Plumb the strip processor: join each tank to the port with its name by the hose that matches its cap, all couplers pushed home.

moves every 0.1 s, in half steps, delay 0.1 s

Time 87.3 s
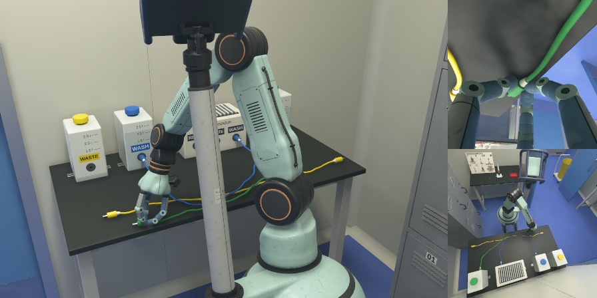C526 R440681510473592471539483409009t500484645i507508644m496510643e510556506

R496468518500506500500t500517491i484487488m512485488
R495464534500512500500
R496464550500518500500t500518491m512485489
R498470569500524500500
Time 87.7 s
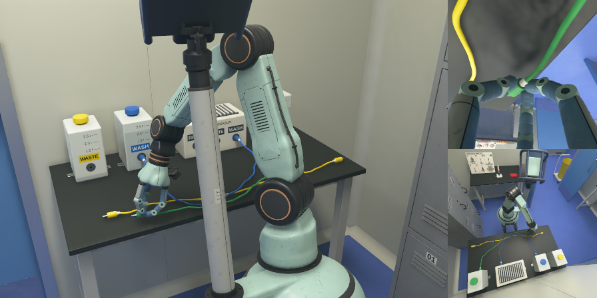C526 R439674515470592473532483407009t500484646i508508644m496510643e514555505

R502474582500528498500
R502478590500532498500t500520490i483487487m514484487
R501480594500534500500
R503480596500534500500t500522488i480485484m517483484
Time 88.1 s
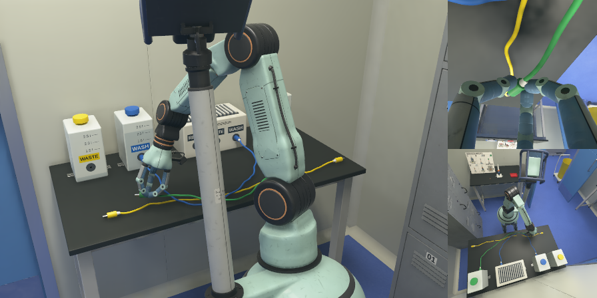C526 R439668534466592480510483402009t500483646i508508644m496510643e515555507

R503478596502534500500i481486485m516483485
R506480593502534498500i480485484m517483485
R512484590500534498500t500525486i477484481m520481481
R524490582500534500500t500526485i476483480m521481480
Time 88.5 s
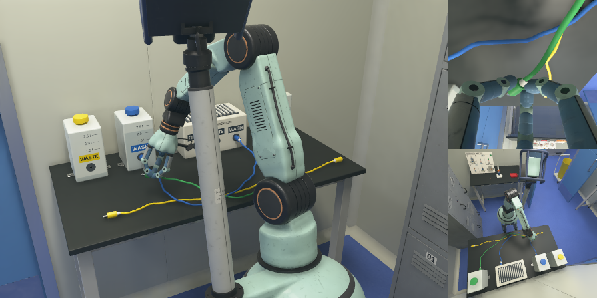C526 R440663556462592489485483403009t500483646i507508644m496510643e514557511

R540496575502534500500
R557504569502536498500
R568510565502536498500t500524487i479484483m518482483
R574512560500534500500t500526485i476483480m521480480
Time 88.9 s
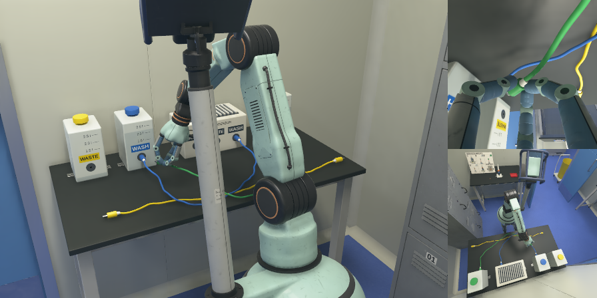C526 R451663573461592500459483410009t500484646i507507644m496510643e517557513

R576512560500534500500
R576512560500534498500
R572512559500532498500
R564514558502530498500
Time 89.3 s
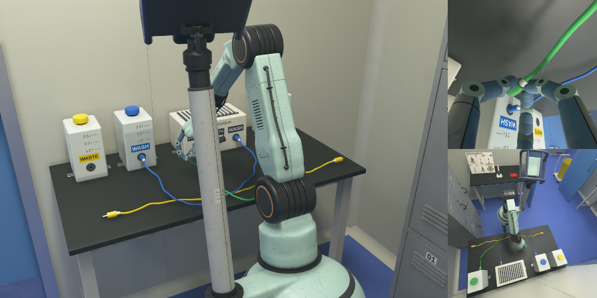C526 R467666586462592510438482424009t500484646i507508644m496510643e520557515

R554516556502530498500
R540518553500526498500
R527520550500522498500t500524486i479484482m519482482
R519518547500520498500t500521488i481486485m516483485
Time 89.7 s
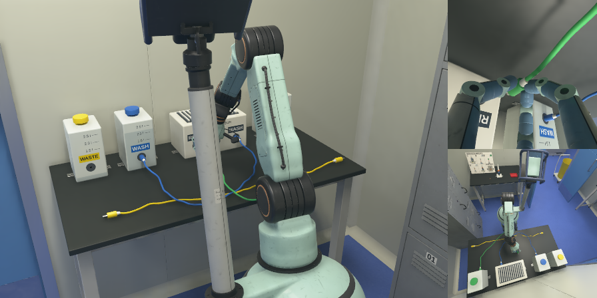C526 R478670599465592518423483438009t500484646i507508644m496510643e520560521

R512514539500516500500t500519490i484487488m513485488
R509512526502512500500
R505506515
R503502507500504498500
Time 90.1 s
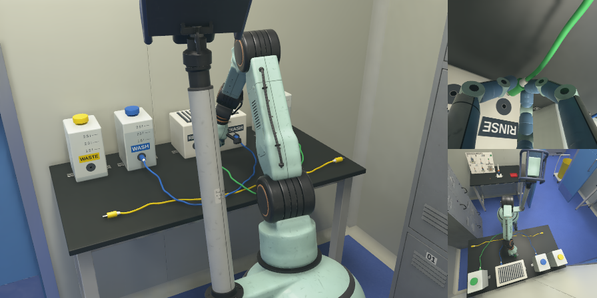C526 R481673607467592522417483447009t500483646i507508644m496510644e519562525

hold
R500500500500500500500
R500500500
hold
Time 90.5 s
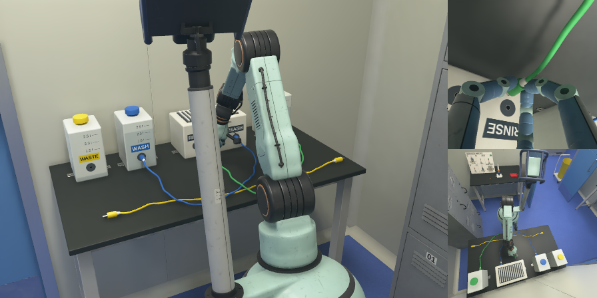C526 R482673607468592522416483448009t500483646i507508644m496510644e519562525

R498500500
R493498503
R486496507502498500500
R479492512
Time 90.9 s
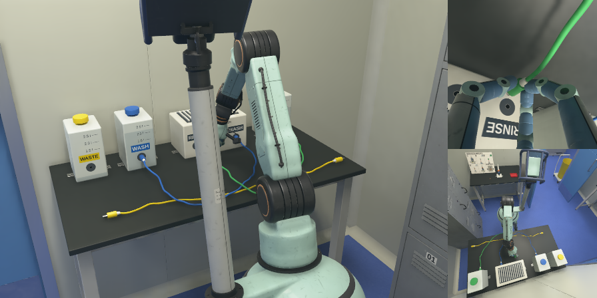C526 R480672608467592522417483447009t500483646i507508644m496510644e519562526

R473490515502498502500
R474492515
R483496515502498500500
R489498514
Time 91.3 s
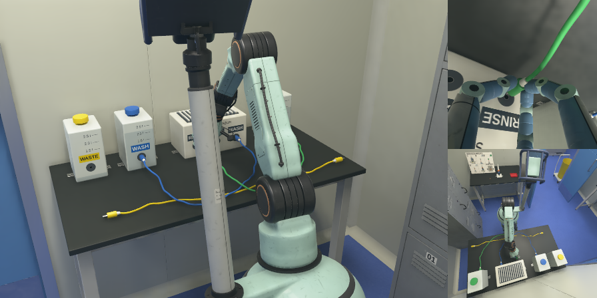C526 R475671612467591523418483446009t500483646i507508644m496510644e517564528

R493500513
R496500509
R496498507
hold
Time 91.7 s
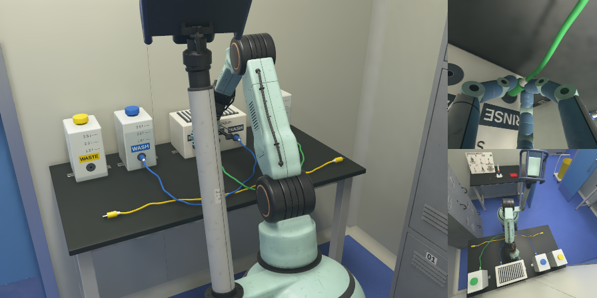C526 R474671613466591523418483445009t500483646i507508644m496510643e517565529

Rt500522489i481486485m516483486
Rt500524487i478484482m519482483
Rt500526485i476483479m521480480
Rm521480479
R497500504t500526484
R496500507
R496502511
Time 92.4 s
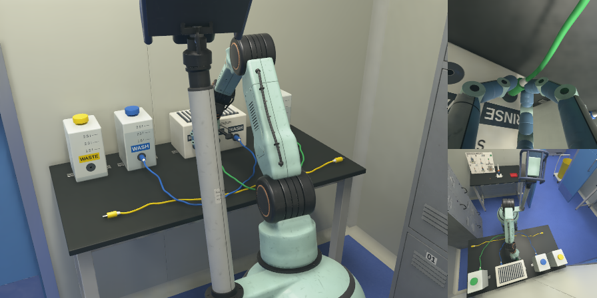C526 R474670613466591523418483445009t500484646i507508644m496510643e516565529

R493502513
R493500513
R493500515504500503500
R493502517505500503500
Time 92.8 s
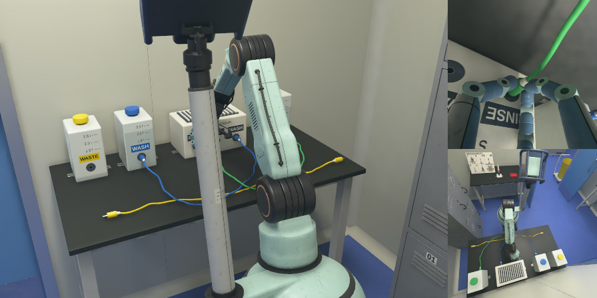C526 R473671615466591523418483445009t500484646i508508644m497510643e516566531

R493500517505502503500
hold
R494500511504500501500
hold
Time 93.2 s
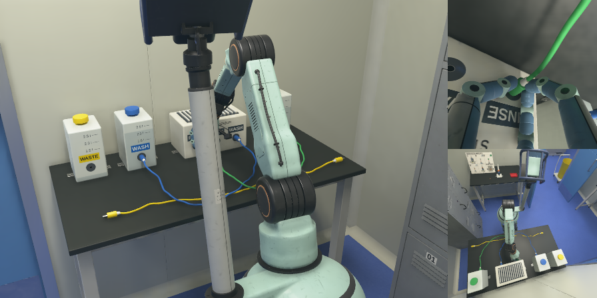C526 R472671616465590525418483446009t500484646i508508644m497510643e516566531

hold
R497500505
R500500502
R500500498
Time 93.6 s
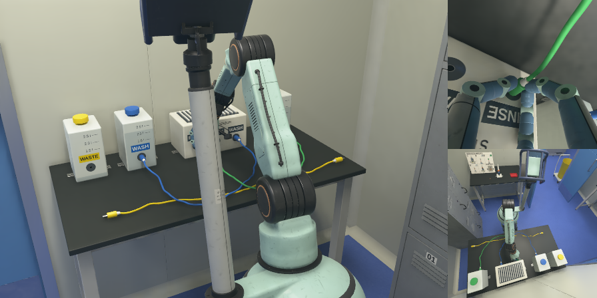C526 R472671616465590525418484445009t500484646i508508644m497510643e516566530

R503500495
R503500495
R503500495t500524487i478484482m519481482
Rt500526485i476482479m521480479
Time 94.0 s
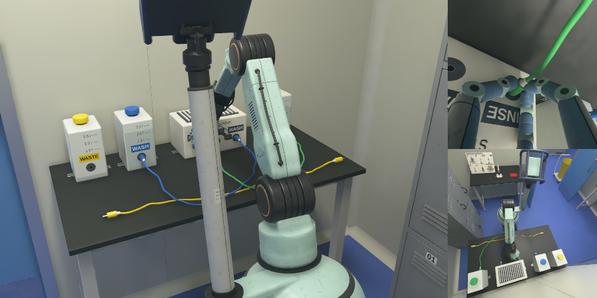C526 R473671615465590526418484445009t500484646i507508644m496510644e516565529

hold
R500500500500500500500
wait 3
Ri476483479m522481479
Rt500521488i481486484m517483484
Rt500509495i495494495m503492495
Rt500498500i508501502m489499502
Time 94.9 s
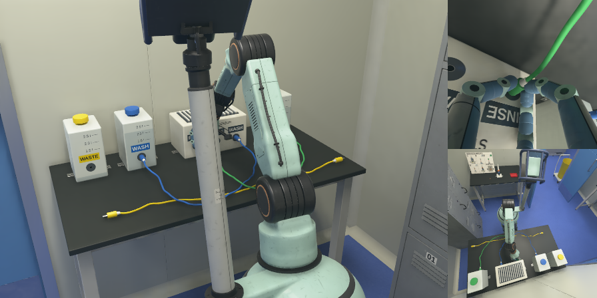C526 R473671615465590526418484445009t500483646i507508644m496510644e516565530

Rt500496501i511502503m486501503
Rt500496500i512502503m488503503
Ri510502502m490501502
Rt500499500i508501502m491501502
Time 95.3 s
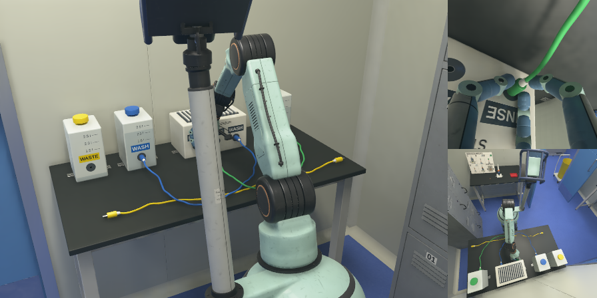C526 R473671615465590526418484445023t500479646i517511646m487511645e516565529

R500498502t500498500i508502501m489501502
R502494498i506501501m488502502
R507488493i505501500m487502502
R508484491498500500500m488502502
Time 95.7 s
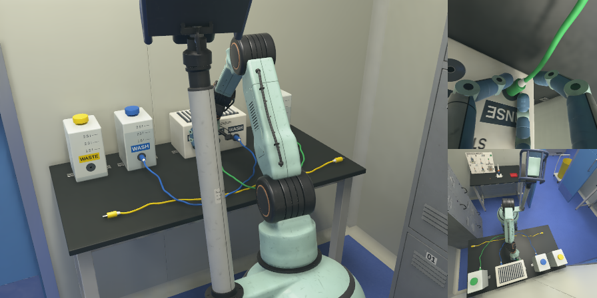C526 R474670614465590526418484445033t500477646i524512647m480512647e517564528

R508484491498498500500t500498500i501501499m490502501
R509478486500496500500i498500499
R511470476500494500500t500498500m499501499
R502466462500488500500i498500500m505500499
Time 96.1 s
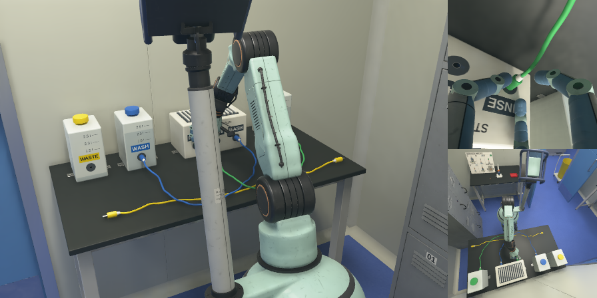C526 R476665610464590525420484443040t500475646i524513646m471513647e519561524

R488468451500480500500t500499500m506500499
R472478439498474498500
R457488430498468498500
R448494426498464500500
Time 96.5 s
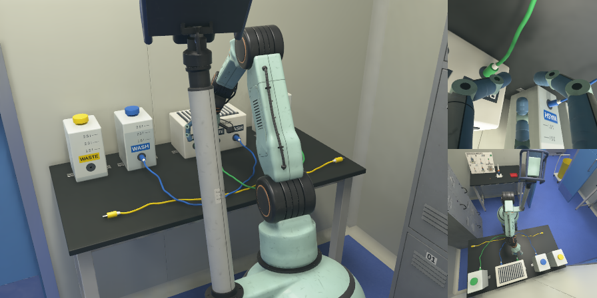C526 R470660597461590518432485429037t500474646i523513647m476514646e520557516

R446496424498464500500
R448498424498464500500
R448500424498464500500
R446500426498464500500
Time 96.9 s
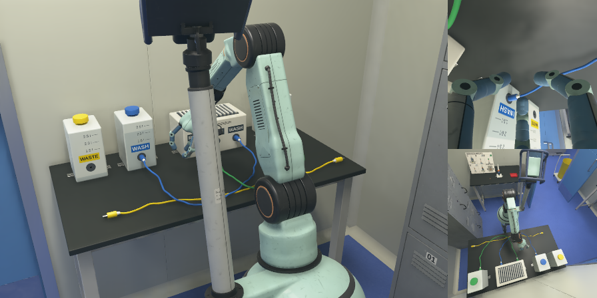C526 R456659578459591505456485411037t500474646i523513647m477514646e519555511

R446500426498464500500
R446500426498464500500
R446498426498464500500
R446498426498464500500
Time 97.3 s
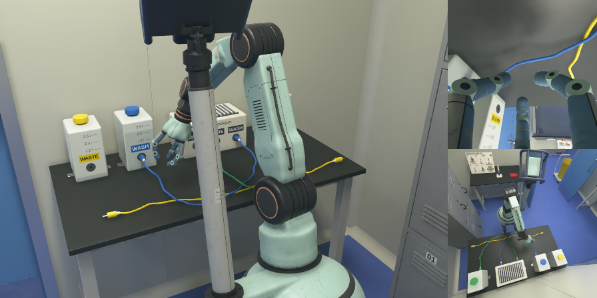C526 R445659563460591494478484404037t500474646i523513647m477514646e517555509

R446500426500464500500
R444500425498464502500
R446500424498464502500
R448502426498466500500
